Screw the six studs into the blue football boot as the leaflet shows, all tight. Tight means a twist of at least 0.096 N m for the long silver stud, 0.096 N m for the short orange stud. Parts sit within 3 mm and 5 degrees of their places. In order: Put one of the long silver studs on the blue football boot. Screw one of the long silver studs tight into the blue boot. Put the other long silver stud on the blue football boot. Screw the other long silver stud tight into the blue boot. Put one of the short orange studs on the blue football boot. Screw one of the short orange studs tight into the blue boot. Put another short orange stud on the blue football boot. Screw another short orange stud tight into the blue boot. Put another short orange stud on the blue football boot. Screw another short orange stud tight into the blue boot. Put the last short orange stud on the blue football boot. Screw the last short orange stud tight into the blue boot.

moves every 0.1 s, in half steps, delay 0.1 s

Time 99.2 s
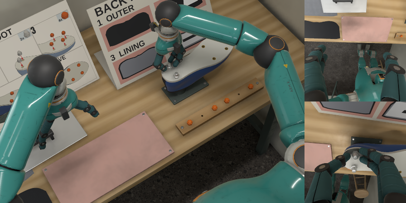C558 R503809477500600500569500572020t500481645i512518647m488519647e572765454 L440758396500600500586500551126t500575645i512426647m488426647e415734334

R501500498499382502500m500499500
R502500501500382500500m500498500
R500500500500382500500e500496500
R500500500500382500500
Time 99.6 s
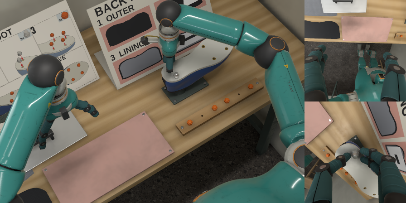C558 R503809477500600500488500599021t500481646i512519647m488519647e573766454 L440758396500600500586500551126t500575645i512426647m488426647e415734334

R502498501500382500500
R502500501500382500500
R500502500500382500500e503498499
R499500502500382500500
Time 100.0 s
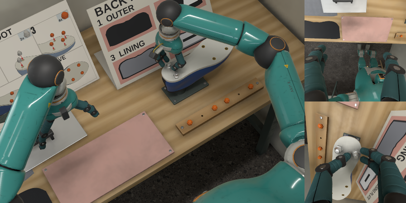C558 R503809477500600500415500553020t500481646i512519647m488518647e573766454 L440757396500600500586500551126t500575645i512426647m488426647e415734334

R499498502502382501500
R500502500500382500500
R500500500500382500500e500498500
R499500502500380500500
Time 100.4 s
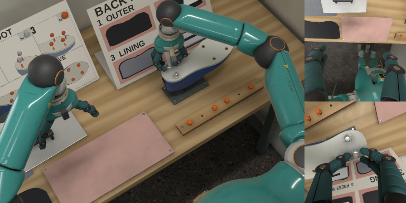C558 R503809477500600500402500479020t500481646i512519647m488518647e573766454 L440758396500600500586500551126t500575645i512426647m488426647e415734334

R499500502500382500500
R500500500500382500500
R500500500502384501500e502496501
R498500499502384501500
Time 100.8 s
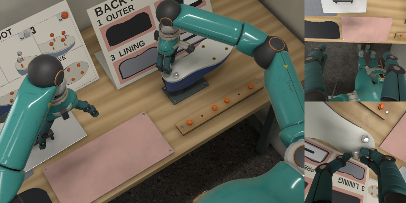C558 R503809477500600500465500406020t500481646i512519647m488518647e572766454 L440758396500600500586500551126t500575645i512426647m488426647e415734334

R498500499500382500500
R498500499500380500500
R500500500500390500500e500496500
R500500500500432500500
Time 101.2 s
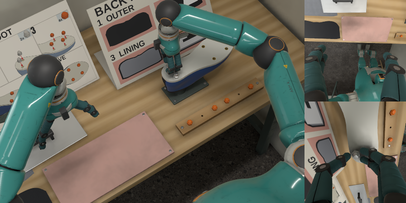C558 R502809477500600500550500413020t500481646i512519646m488518647e572766454 L440758396500600500586500551126t500575645i512426647m488426647e415734334

hold
R500500500500496500500
hold
hold
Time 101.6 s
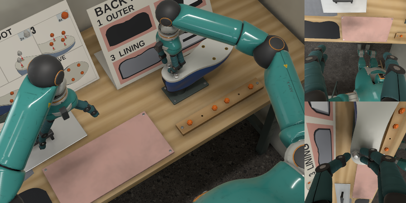C558 R502809477500600500566500425020t500481646i512519646m488518647e572765454 L440757395500600500586500551126t500575645i512426647m488426647e415734334

R500500500500498500500t500505500i500496500m500496500
R500500500500496500500m500495500
Rt500505500i500495500m500495500
Rt500505500i500495500m500495500
Rt500501500i500495500m500495500
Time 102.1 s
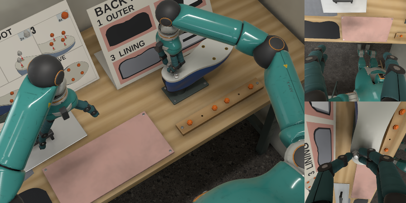C558 R502809477500600500568500426012t500485646i512515646m488514647e572766454 L440758396500600500586500551126t500575645i512426647m488426647e415734334

R500500500500502500500i500495500m500495500
Ri500495500m500494500
R500500500500502500500t500500499i500495500m500494499
R500500500500504500500i500494499m500494499
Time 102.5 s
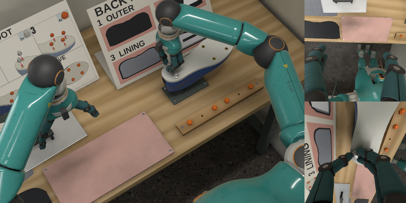C558 R502809477500600500567500426008t500485646i512510647m488510647e572765454 L440758395500600500586500551126t500575645i512426647m488426647e415734334

R499502502500506500500t500505498i500497498m500496498
R499502502500510500500t500508497i500496497m500495497
R499502502502522501500i500496498
R499500502500560500500
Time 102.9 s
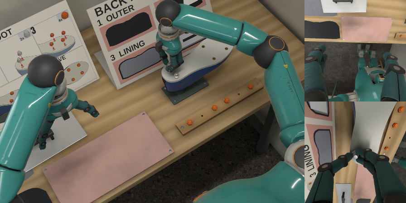C558 R503809477500600500565500424006t500486645i512509647m488509647e572766454 L440758395500600500586500551126t500575645i512426647m488426647e415734334

R501500503500598500500t500507498m500495498
R502502501500614500500i500495498m500494498e502498501
R502502501500616500500t500507498i500494498m500493498
R502502501498618499500t500508497i500493497m500492497
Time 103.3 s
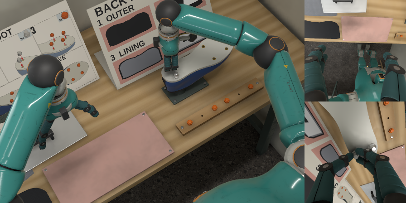C558 R503809478500600500517500402003t500488645i512508646m488508646e572766454 L440758395500600500586500551126t500575645i512426647m488426647e415734334

R500502500498618499500
R500502500500618500500t500510496i500492497m500491497e504496499
R500502500500618500500
R500502500500618500500
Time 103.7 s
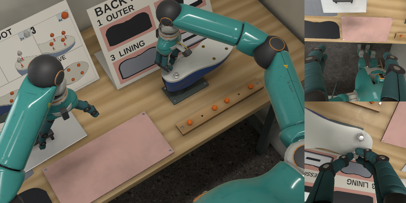C558 R503809477500600500427500432002t500488645i512508646m488508647e573766454 L440757395500600500586500551126t500575645i512426647m488426647e415734334

R500502500500618500500
R500502500500618500500e500498500
R500502500498618499500
R500502500498618499500
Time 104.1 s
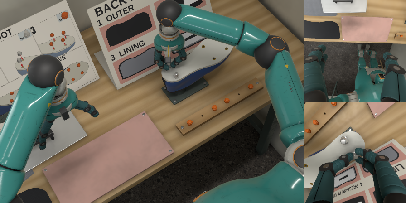C558 R503809477500600500401500514002t500488645i512508646m488507647e573766454 L440757395500600500586500551126t500575645i512426647m488426647e415734334

R500502500500618500500
R500502500500618500500e502496501
R499502502500618500500
R499502502498618499500
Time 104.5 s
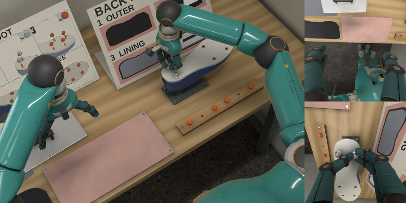C558 R503809477500600500439500579002t500488645i512507646m488507647e573765454 L440758395500600500586500551126t500575645i512426647m488426647e415734334

R499502502498618499500
R499502502500618500500e500496500
R499502502500618500500
R499502502500620500500
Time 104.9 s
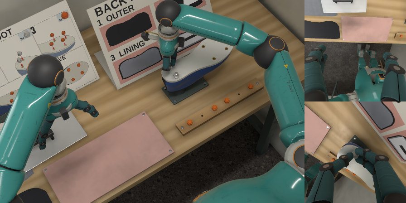C558 R503809477500600500522500598002t500488645i512507646m488507647e572765454 L440758395500600500586500551126t500575645i512426647m488426647e415734334

R499502502500618500500
R499502502500618500500e500496500
R499502502500610500500
R499502502500568500500
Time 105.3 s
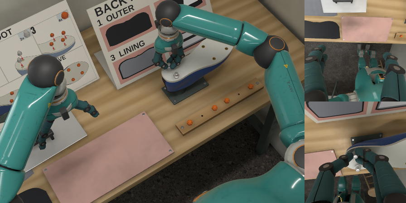C558 R502809477500600500594500534002t500488645i512507646m488507647e572765454 L440758395500600500586500551126t500575645i512426647m488426647e415734334

R500502500500524500500
hold
R500502500500500500500
Rt500508496i500495497m500494497
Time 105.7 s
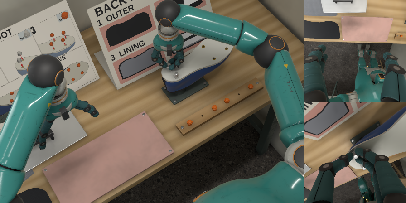C558 R502809477500600500600500504002t500488645i512507646m488507647e572765454 L440757395500600500586500551126t500575645i512426647m488426647e415734334

R500502500500498500500t500503499i500498499m500498499
R500502500500496500500t500499500i500501500m500501500
R500502500500492500500t500498500i500502500m500502500
R500504500500480500500t500497500i500504500m500503500
R500504500500442500500t500496500i500505500m500505500
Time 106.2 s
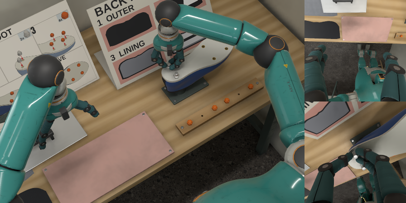C558 R502809477500600500600500509005t500486646i512508646m488509647e572765454 L440758395500600500586500551126t500575645i512426647m488426647e415734334

R500502500500404500500t500492500i500511501m500512500
R500500500500386500500t500495500i500511501m500512500e500496500
R500498500500384500500t500499500i500506500
R502498501500382500500i500501500m500501500
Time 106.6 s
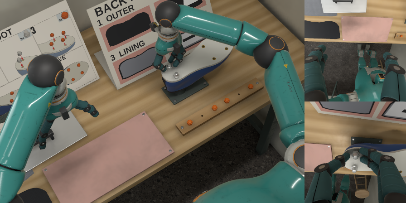C558 R502809477500600500570500572023t500479646i512519647m488520647e572765454 L440757396500600500586500551126t500575645i512426647m488426647e415734334

R503502499500384500500m500498500
R500500500500382500500e504498499
R500498500500382500500
R502498501500384500500m500499500
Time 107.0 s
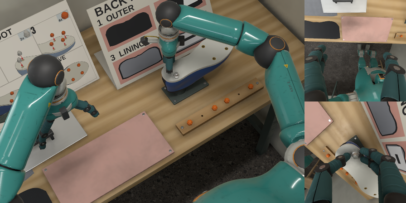C558 R503809477500600500489500599021t500481646i512519647m488519647e573766454 L440758396500600500586500551126t500575645i512426647m488426647e415734334

R502502501500382500500
R499502502500382500500e503498499
R500500500500384500500
R500498500500384500500
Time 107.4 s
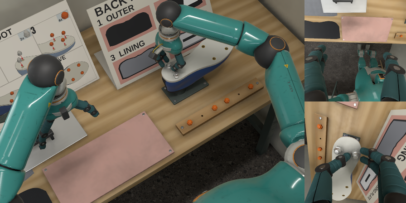C558 R503809477500600500423500563021t500481646i512519647m488518646e573766454 L440757396500600500586500551126t500575645i512426647m488426647e415734334

R500500500500382500500
R499500502500382500500e503498499
R499500502500384500500
R499500502500384500500
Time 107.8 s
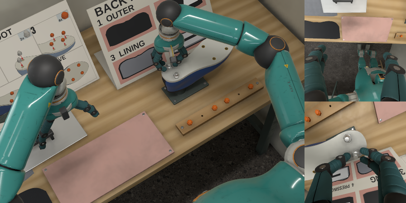C558 R503809477500600500402500481020t500481646i512519647m488518646e573766454 L440758396500600500586500551126t500575645i512426647m488426647e415734334

R500502500500384500500
R500500500500382500500e500496500
R500500500502382501500
R499500502502382501500
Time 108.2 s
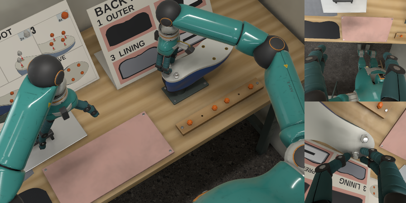C558 R503809477500600500461500408020t500481646i512519647m488518646e572766454 L440758396500600500586500551126t500575645i512426647m488426647e415734334

R498500499500382500500
R498500499500382500500e498496499
R500500500500390500500
R500498500500432500500
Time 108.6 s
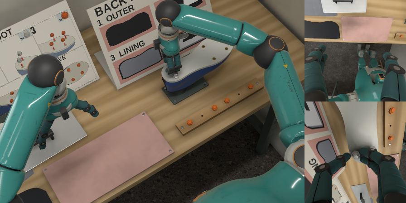C558 R503809478500600500547500411020t500481646i512518647m488518646e572766454 L440757396500600500586500551126t500575645i512426647m488426647e415734334

R500500500500476500500
hold
hold
R500500500500496500500t500505500i500496500m500496500
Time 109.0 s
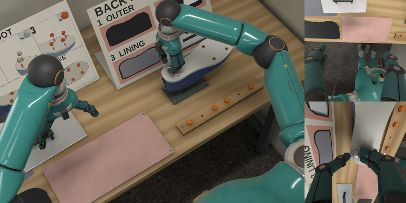C558 R503809478500600500563500423020t500481646i512518647m488518646e572766454 L440758396500600500586500551126t500575645i512426647m488426647e415734334

R500500500500490500500i500495500m500495500
Rt500505500i500495500m500495500
Rt500505500i500495500m500495500
Rt500505500i500495500m500495500
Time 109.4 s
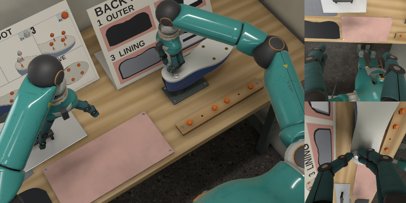C558 R503809478500600500567500425011t500486646i512514647m488514647e572766454 L440758396500600500586500551126t500575645i512426647m488426647e415734334

R500500500500502500500t500500499i500495500m500499500
Ri500494500m500501500
R500502500500502500500t500500499i500494499
R500502500500504500500t500504499i500498499m500497499
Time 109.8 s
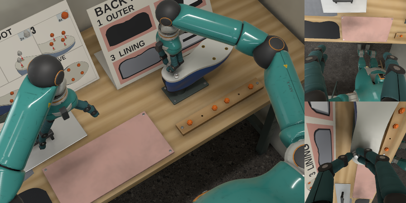C558 R503809477500600500566500425008t500486645i512509647m488513647e572766454 L440758395500600500586500551126t500575645i512426647m488426647e415734334

R500500500500506500500t500507498i500496498m500494498
R500500500500510500500t500509497i500495497m500493498
R500500500500522500500m500494498
R500502500500560500500
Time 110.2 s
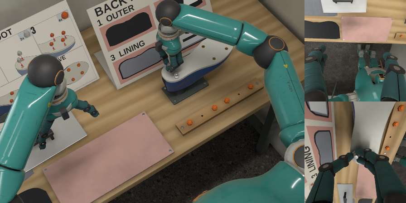C558 R503809478500600500561500421004t500488645i512508646m488510646e572766454 L440758396500600500586500551126t500575645i512426647m488426647e415734334

R500502500500596500500m500495498
R500502500500612500500t500508497i500495498e504496499
R500502500500618500500t500509497m500494498
R500502500500618500500t500510496i500494498m500493498
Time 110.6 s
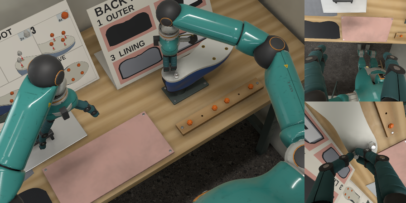C558 R503809478500600500494500400003t500489645i512507646m488510646e572766454 L440757396500600500586500551126t500575645i512426647m488426647e415734334

R500502500498618499500i500493497m500493497
R498502499498618499500e503498499
R498502499500618500500
R498502499500618500500
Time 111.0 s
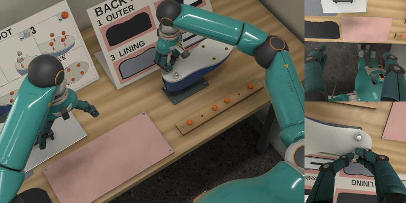C558 R503809477500600500419500441002t500489645i512507646m488509646e572766454 L440758395500600500586500551126t500575645i512426647m488426647e415734334

R497502501500618500500
R497502501500618500500e500498500
R497502501500618500500
R497502501500618500500
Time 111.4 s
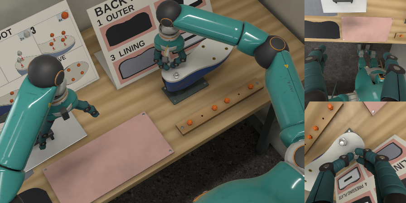C558 R503809477500600500403500525002t500489645i512507646m488509646e573766454 L440757395500600500586500551126t500575645i512426647m488426647e415734334

R499502502500618500500
R499500502500618500500e504496499
R499502504500618500500
R499502504500618500500
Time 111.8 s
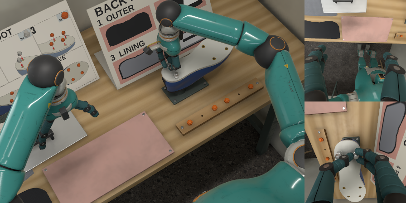C558 R503809477500600500458500591002t500489645i512507646m488509646e573766454 L440757395500600500586500551126t500575645i512426647m488426647e415734334

R499502504500618500500
R499502504500618500500e500496500
R501500503500618500500t500510495i500495498
R501500503500618500500
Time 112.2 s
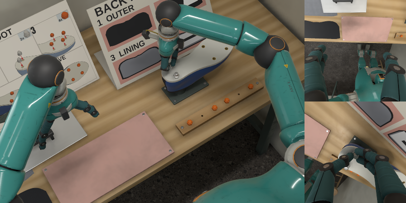C558 R502809477500600500543500590002t500489645i512507646m488509646e572765454 L440758395500600500586500551126t500575645i512426647m488426647e415734334

R501502503500618500500
R501502503500618500500e500496500
R501500503498610499500
R501500503498570499500
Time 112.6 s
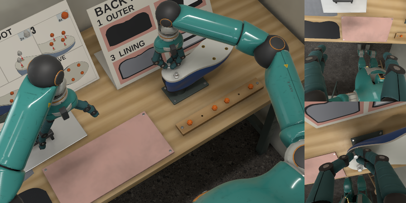C558 R502809477500600500597500524002t500489645i512507646m488509646e573765454 L440757395500600500586500551126t500575645i512426647m488426647e415734334

hold
hold
hold
R502502501500498500500t500505498i500497499m500497499
R502502501500496500500t500499500i500499500m500499500
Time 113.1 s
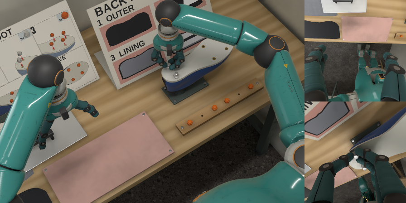C558 R502809477500600500600500504002t500489645i512507646m488509646e572765454 L440758395500600500586500551126t500575645i512426647m488426647e415734334

R502502501500492500500t500499500i500502500m500502500
R500502500500480500500t500498500i500503500m500503500
R500502500500442500500t500497500i500505500m500505500
R501502498500404500500t500494500i500510501m500507501
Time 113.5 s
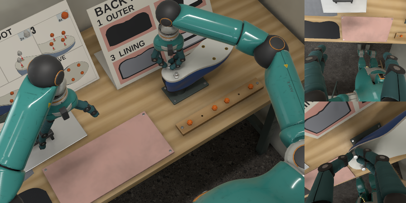C558 R502809477500600500599500512006t500486645i512508646m488510646e572765454 L440758395500600500586500551126t500575645i512426647m488426647e415734334

R501502498502388501500t500494500i500510501m500508501e502498501
R500500500502384501500t500495500i500506501m500505501
R500498500500382500500t500499500m500502500
R501500498500382500500t500501500i500501500
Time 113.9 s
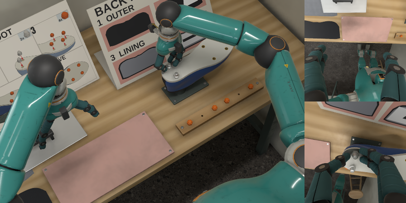C558 R503809477500600500562500579021t500480645i512517647m488518647e573765454 L440757396500600500586500551126t500575645i512426647m488426647e415734334

R500500500500382500500e504496499
R502500501500384500500
R502498501500384500500
R500500500500384500500
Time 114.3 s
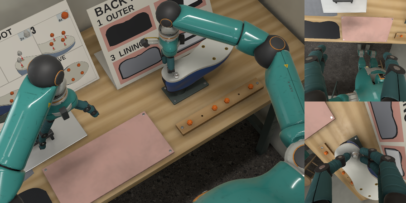C558 R503809477500600500478500598020t500481645i512518647m488518646e573765454 L440758396500600500586500551126t500575645i512426647m488426647e415734334

R500502500500382500500
R500500500502382501500e502496501
R500500500502382501500
R501498503500382500500
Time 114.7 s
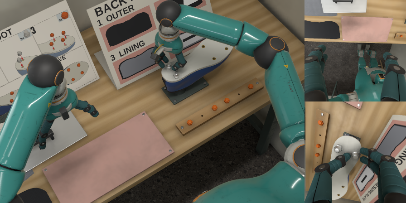C558 R503809477500600500411500546020t500481645i512518647m488518646e573766454 L440758396500600500586500551126t500575645i512426647m488426647e415734334

R499500502500382500500
R499500502500382500500e498496499
R500500500500382500500
R500500500500384500500
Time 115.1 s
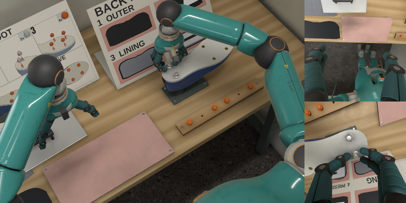C558 R503809477500600500408500460020t500481645i512518647m488518646e573766454 L440757396500600500586500551126t500575645i512426647m488426647e415734334

R500502500500384500500
R499500502502382501500e500496500
R497500501502382501500
R498500499500384500500
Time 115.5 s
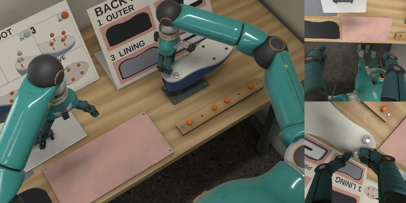C558 R503809478500600499462500408020t500481645i512518647m488518646e572766454 L440758396500600500586500551126t500575645i512426647m488426647e415734334

R500500500500384500500
R500500500502390501500
R500500500502432501500e502494501
R500500500500476500500
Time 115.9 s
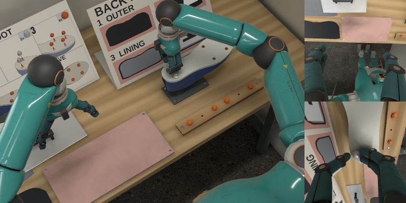C558 R502809478500600500555500416020t500481645i512518647m488518646e572766454 L440758396500600500586500551126t500575645i512426647m488426647e415734334

hold
hold
R501500498500494500500t500504500i500496500m500496500
R501500498500490500500i500495500
